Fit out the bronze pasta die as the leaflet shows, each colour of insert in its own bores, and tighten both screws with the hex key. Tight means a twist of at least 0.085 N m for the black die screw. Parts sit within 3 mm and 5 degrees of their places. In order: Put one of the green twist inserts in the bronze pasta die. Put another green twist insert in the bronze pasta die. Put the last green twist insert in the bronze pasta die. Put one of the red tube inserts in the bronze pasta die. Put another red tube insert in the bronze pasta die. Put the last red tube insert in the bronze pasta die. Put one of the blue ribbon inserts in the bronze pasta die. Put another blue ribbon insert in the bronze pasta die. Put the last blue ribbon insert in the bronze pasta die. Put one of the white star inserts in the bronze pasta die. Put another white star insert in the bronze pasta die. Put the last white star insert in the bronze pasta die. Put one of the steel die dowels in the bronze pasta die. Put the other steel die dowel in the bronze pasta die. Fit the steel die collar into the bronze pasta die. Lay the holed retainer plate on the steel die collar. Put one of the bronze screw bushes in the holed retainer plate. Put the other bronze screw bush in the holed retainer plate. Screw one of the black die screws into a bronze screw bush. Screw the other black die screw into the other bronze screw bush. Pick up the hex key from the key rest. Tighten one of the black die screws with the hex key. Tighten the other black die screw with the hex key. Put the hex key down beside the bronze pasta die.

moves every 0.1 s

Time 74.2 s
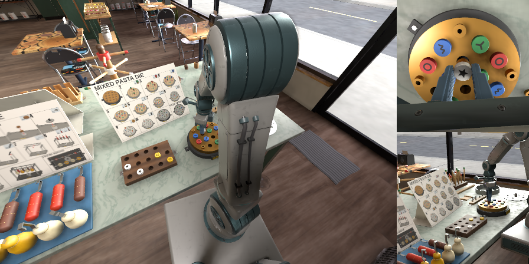C550 R507635364499600501533500594024e516521296

R498505500
R499508500
R500510500
R500512500
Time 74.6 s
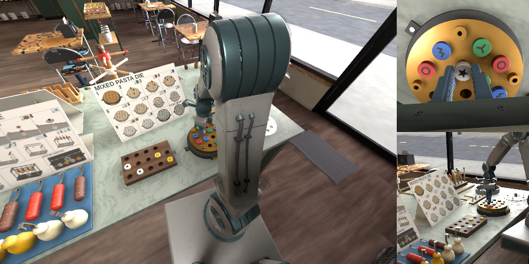C550 R506639364499600501533500594024e514522298

R500512500
hold
hold
R500501500
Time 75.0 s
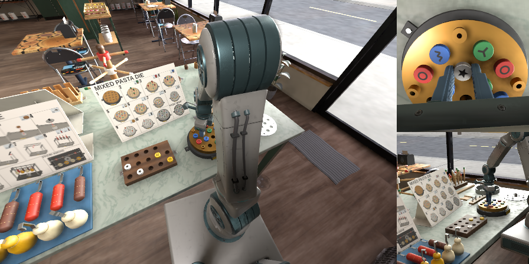C550 R506642364499600501533500594024e513522301

hold
R500501500500500500510
hold
hold
hold
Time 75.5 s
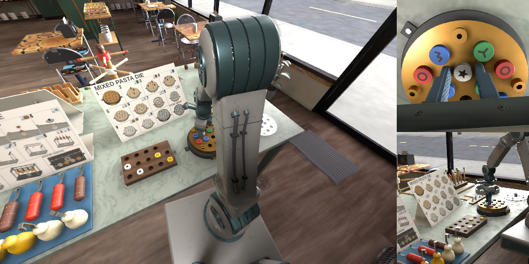C550 R506642364499600501533500594034e513522301

R500498500
R500490500
R498482499
R488482495
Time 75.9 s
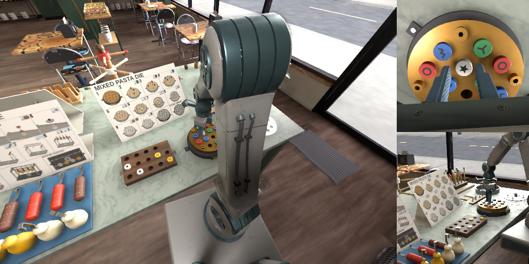C550 R505637363499600501533500594034e515521298

R476488491
R463495485
R454500481
R451502480
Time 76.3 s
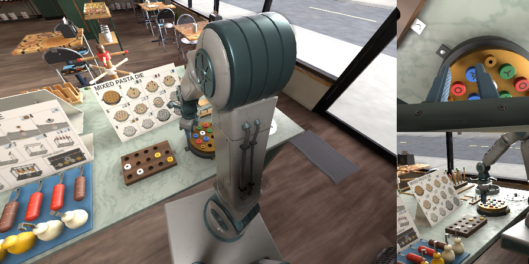C550 R488635357500600501533500594034e513520293

R452502479
R453502476e486502494
R454502473
R456501470
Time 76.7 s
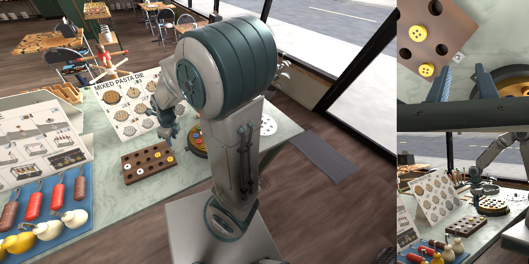C550 R468636346500600501533499594034e508521291

R459501468
R461501465
R463501463500500500500
R465500462
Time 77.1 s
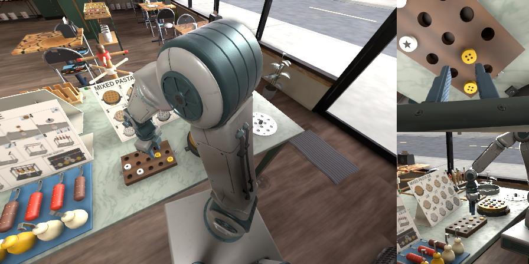C550 R451636330500600501533499594034e504521288

R466500461
R468503464
R473507469
R483513481
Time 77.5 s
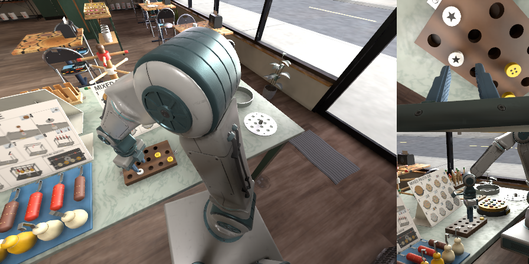C550 R438638316500600501533499594034e498522285

R493515492
R499511499
hold
hold
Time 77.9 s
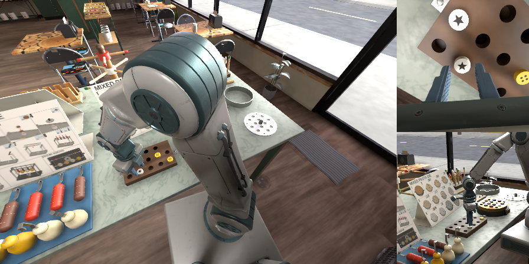C550 R437642315499600501533500594034e495524286

hold
R500505500
R500509499
R500511499
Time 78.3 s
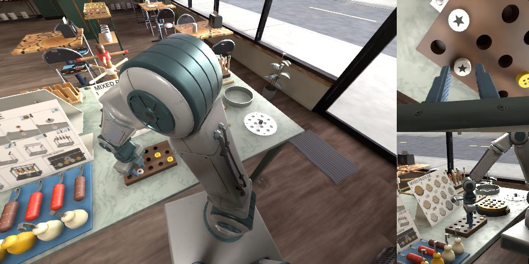C550 R437645315499600501533500594034e493524286

R500510500
R500507500
R500504500
hold
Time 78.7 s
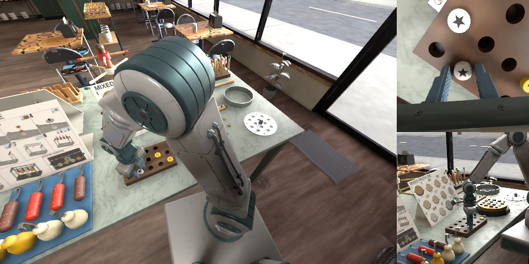C550 R437647315499600501533500594034e491525287

hold
R500500500500500500476
hold
hold
hold
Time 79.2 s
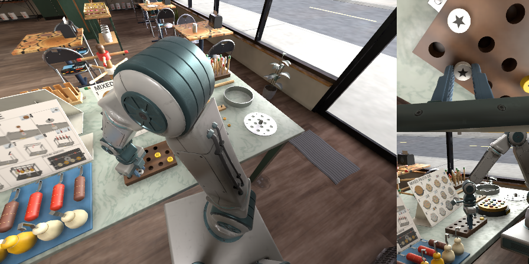C550 R437647315499600501533500594025e491525287

R500498500
R500490500
R502479501
R509468504
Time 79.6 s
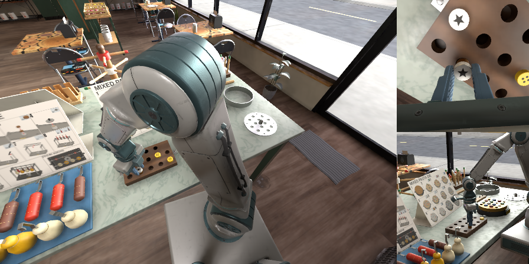C550 R437641315499600501533500594025e494524286

R519462508
R533471513
R544485517
R548494520
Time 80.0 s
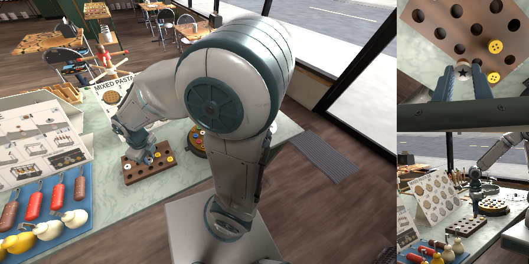C550 R453631321499600501533500594025e510519282

R550497520
R550498520
R550499520
R549499520
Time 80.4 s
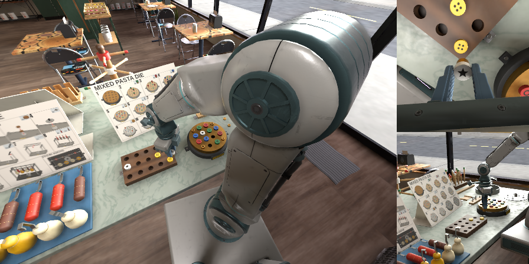C550 R475630330499600500533500594025e521518279

R549498520
R550497521
R550498521
R549498521
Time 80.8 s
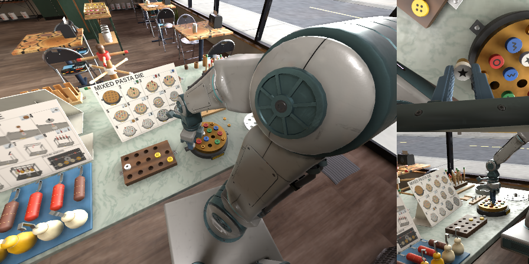C550 R497629338499600500533500594025e528517276

R548499520
R544502518
R536507515
R521513510
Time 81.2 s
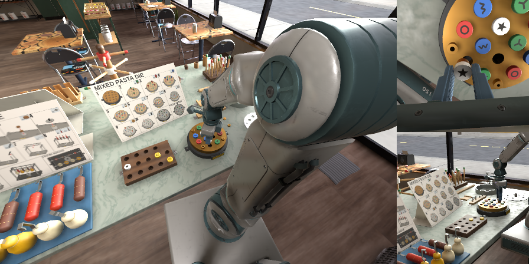C550 R514631345499600501533500594025e528518277

R508516505
R502511501
hold
hold
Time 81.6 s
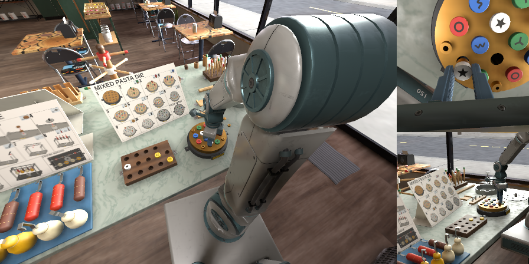C550 R515635346500600501533499594025e526518281

hold
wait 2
R500503500
R499506500
R499509500
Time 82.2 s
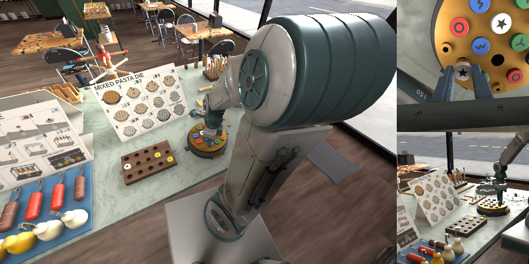C550 R515636346500600501533499594025e525518282

R500510500
R500512500
R500511500
R500507500
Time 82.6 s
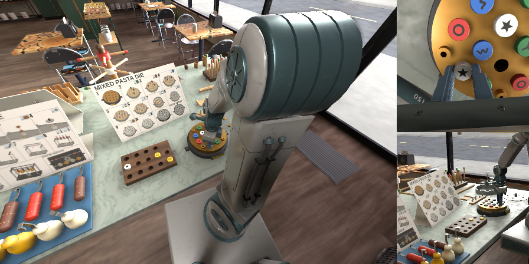C550 R515641346500600501533500594025e522518286

hold
hold
R500501500499500500510
hold
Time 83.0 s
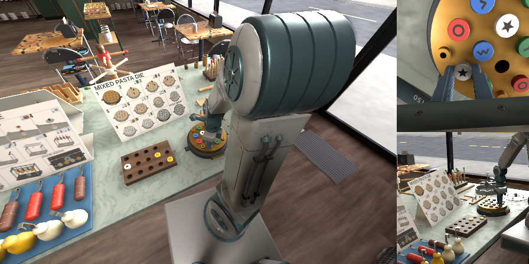C550 R515642346500600500533500594034e521518287

hold
hold
R500494500
R500486500
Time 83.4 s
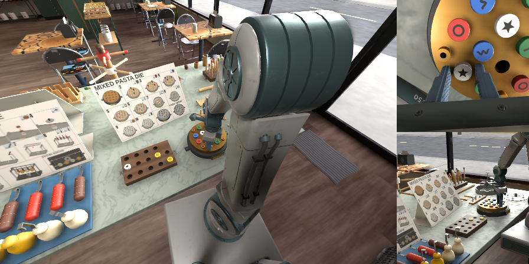C550 R515641346500600500533500594035e522518286

R493482498
R482484495
R469490492
R457496488
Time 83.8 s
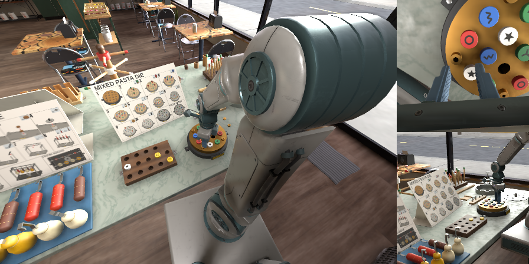C550 R507635344500600500533500594035e525518281

R451500486
R450501486
R450501486
R449501486
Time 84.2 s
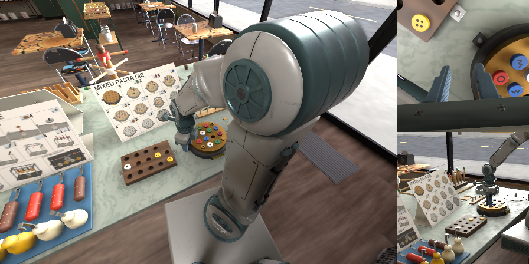C550 R486635338500600500533500594035e520518282

R449501486
R449501486
R449502486e473504504
R450502486
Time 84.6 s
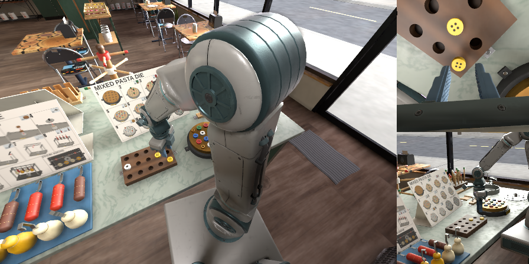C550 R463635332500600500533500594035e510519285

R449501486
R450501487
R450501486
R449501486
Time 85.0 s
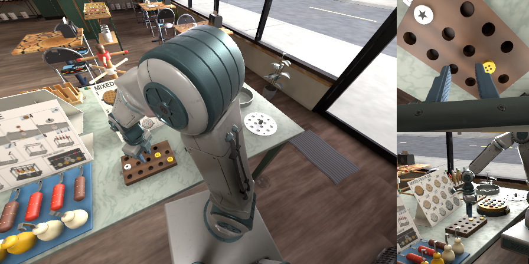C550 R441636326500600500533500594035e497523286

R452503487
R457506488
R468510491
R484515496
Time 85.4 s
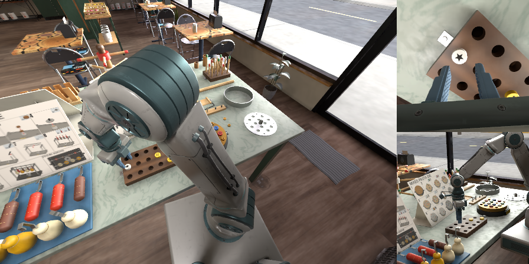C550 R422638321500600500533500594035e485528287

R496514499
R500507500
hold
R500500500501500500500
